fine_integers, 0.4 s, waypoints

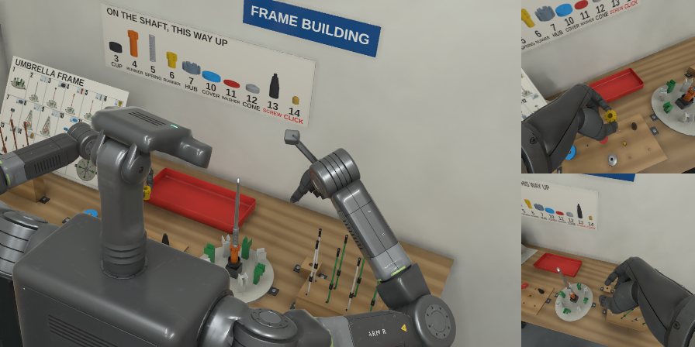R 489 -92 381, 5 49 -87, 100 -9 0, 11, tips 15 29 125, 16 66 126, 7 44 74, -10 40 66, -21 39 60. L 539 333 187, 0 -35 -93, -100 0 0, 10, tips 15 -28 125, 15 -62 126, 7 -45 63, -10 -43 56, -22 -42 51. Base. Camera -572 -457 1247, 74 32 -59, 44 -90 6
48919,-9161,38058,-20259,-18481,-5393,1132,1475,2852,12453,1560,6580,12593,660,4388,7447,-971,4039,6575,-2105,3904,5979,53945,33306,18744,20187,-20281,3708,1048,1550,-2819,12455,1536,-6230,12556,665,-4503,6285,-991,-4319,5583,-2181,-4159,5112,0,0,0

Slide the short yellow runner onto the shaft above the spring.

48905,-9209,38070,-20259,-18484,-5403,1138,1461,2865,12451,1550,6568,12589,658,4393,7462,-977,4059,6571,-2078,3902,5988,54143,20768,27388,20141,-20252,3734,0,1680,-4026,12149,1714,-5121,12229,662,-4508,6281,-1009,-4347,5562,-2120,-4071,5180,-1,-2,-1
